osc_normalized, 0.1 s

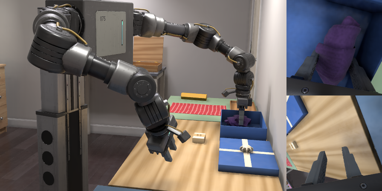R 514 -275 119, 0 64 -77, 0 -77 -64, 30. L 530 527 30, 0 0 -100, -27 96 0, 56. Base. Camera 957 -1305 523, -45 87 -20, 89 47 1

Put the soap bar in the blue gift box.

[0.000, 0.000, 0.000, 0.000, 0.000, 0.000, 0.45, 0.000, -0.001, 0.117, 0.000, 0.000, 0.000, -0.02, 0.000, 0.000, 0.000]
